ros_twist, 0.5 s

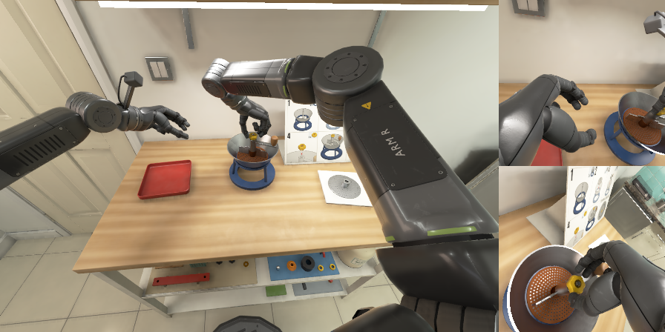R 594 -231 197, 0 0 -100, -1 -100 0, 32, tips 15 23 124, 24 70 125, 6 71 125, -10 40 66, -21 39 60. L 615 -9 243, -6 -70 -71, -100 9 0, 40, tips 15 -19 124, 24 -74 125, 7 -75 125, -10 -41 66, -21 -39 60. Base. Head -20 41. Camera 87 -28 550, 69 -26 -68, -34 -94 1

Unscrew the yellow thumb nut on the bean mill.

right_twist: {linear: {x: -0.001, y: 0.001, z: -0.005}, angular: {x: 0.00, y: 0.00, z: 0.00}}
right_gripper: {position: 0.023}
right_thumb: {thumb_x: 0.000, thumb_y: 0.010, thumb_z: 0.000}
right_index: {index_x: 0.000, index_y: -0.010, index_z: 0.000}
right_middle: {middle_x: 0.000, middle_y: -0.010, middle_z: 0.000}
right_ring: {ring_x: 0.000, ring_y: 0.000, ring_z: 0.000}
right_little: {little_x: 0.000, little_y: 0.000, little_z: 0.000}
left_twist: {linear: {x: 0.000, y: 0.000, z: 0.000}, angular: {x: 0.00, y: 0.00, z: 0.00}}
left_gripper: {position: 0.041}
left_thumb: {thumb_x: 0.000, thumb_y: 0.000, thumb_z: 0.000}
left_index: {index_x: 0.000, index_y: 0.000, index_z: 0.000}
left_middle: {middle_x: 0.000, middle_y: 0.000, middle_z: 0.000}
left_ring: {ring_x: 0.000, ring_y: 0.000, ring_z: 0.000}
left_little: {little_x: 0.000, little_y: 0.000, little_z: 0.000}
cmd_vel: {linear: {x: 0.000, y: 0.000}, angular: {z: 0.000}}
head: {pan: 0.00, tilt: 0.00}
